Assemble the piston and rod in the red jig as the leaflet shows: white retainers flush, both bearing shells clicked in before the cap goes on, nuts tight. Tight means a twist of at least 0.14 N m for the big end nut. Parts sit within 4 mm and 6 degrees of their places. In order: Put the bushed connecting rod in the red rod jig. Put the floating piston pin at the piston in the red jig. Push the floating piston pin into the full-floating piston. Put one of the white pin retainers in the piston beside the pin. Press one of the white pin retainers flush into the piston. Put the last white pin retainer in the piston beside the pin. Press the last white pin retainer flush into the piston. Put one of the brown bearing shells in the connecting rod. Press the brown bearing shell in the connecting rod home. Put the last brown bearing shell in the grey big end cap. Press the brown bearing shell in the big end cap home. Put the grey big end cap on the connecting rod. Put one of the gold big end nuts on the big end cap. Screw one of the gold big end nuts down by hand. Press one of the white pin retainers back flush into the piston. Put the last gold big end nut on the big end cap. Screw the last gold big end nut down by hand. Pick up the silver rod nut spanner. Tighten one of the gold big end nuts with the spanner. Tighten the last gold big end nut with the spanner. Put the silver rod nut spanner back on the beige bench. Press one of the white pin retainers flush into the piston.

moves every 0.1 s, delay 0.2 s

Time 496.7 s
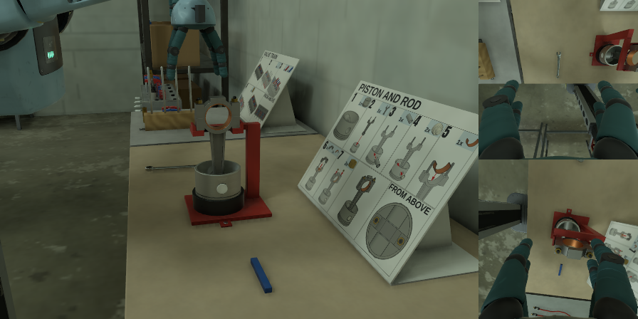C519 R478526469499600500591501540049t519478641i519543639m481542639r481459639e486479393 L463498534500600500523500403111t519566631i519434631m481434631r481566631e397475555

Rt500518488i500489499
Rt500512491i500485499m500496499r500505499
R499499499500498500500t500512491i500485499r500504499
R498500498500490500500t500512490i500486500
R496501497501480500500t500513489
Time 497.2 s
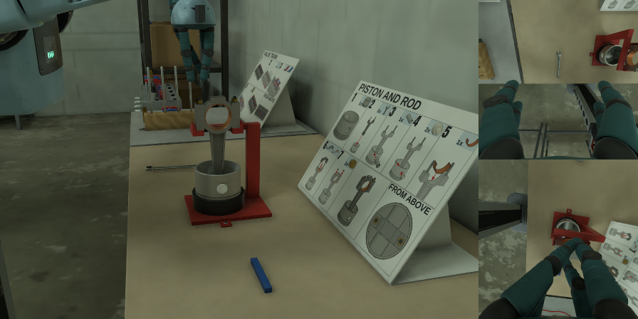C519 R478526469499600500591501540000t519518630i519529641m481511640r481487640e486479393 L463498534500600500523500403111t519566631i519434631m481434631r481566631e397475555

R494502495501465499500t500513489
R493503493501452499500t500513489i500490500e502504497
R493504491500443500500t500516485
R494504489500439500500t500515486i500492500
R495504488500438500500t500513488i500489499
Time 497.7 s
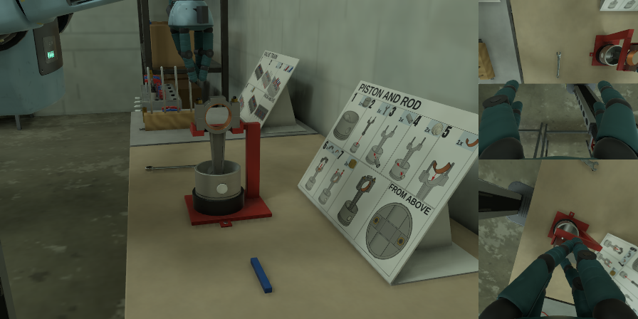C519 R476527468500600500570500571000t519517629i519528641m481511639r481490639e487481392 L463498534500600500523500403111t519566631i519434631m481434631r481566631e397475555

R497504488500437500500t500512488i500486499
R498505488500437500500i500489500e503508493
R500505488500437500500t500511489i500490500
R501505488500437500500i500491500
R503504489500437500500t500511490i500493500
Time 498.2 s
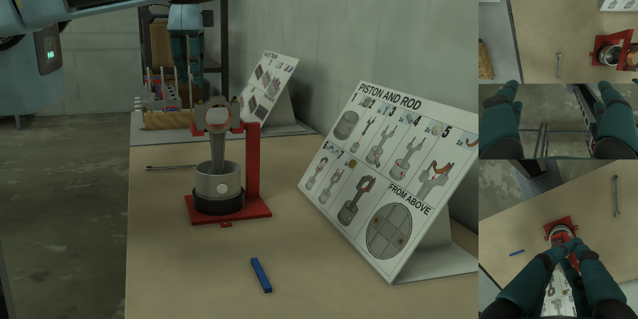C519 R475528464500600500494500600000t519518626i519529641m481511639r481490639e488485388 L463498534500600500523500403111t519566631i519434631m481434631r481566631e397475555

R505504489500437500500i500491500
R506504490500437500500t500511491i500492500e502507494
R507505491500437500500
R508505493500438500500t500510491i500493499
R507507495500445500500i500493499
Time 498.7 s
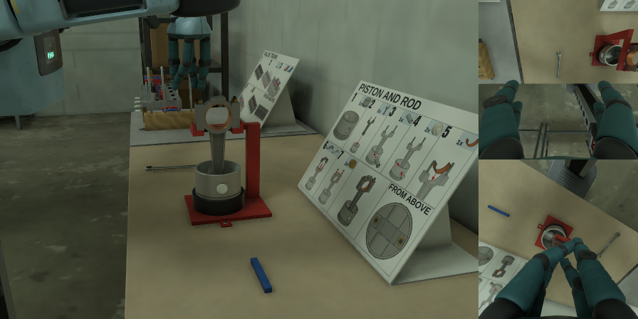C519 R477530460499600501428499569000t519517626i519529641m481511639r481490639e489488385 L463498534500600500523500403111t519566631i519434631m481434631r481566631e397475555

R506508497500455500500t500510492i500493499
R504508498500471499500
R502508498500484499500i500492498
Ri500491498
R499503498500498500500i500490498
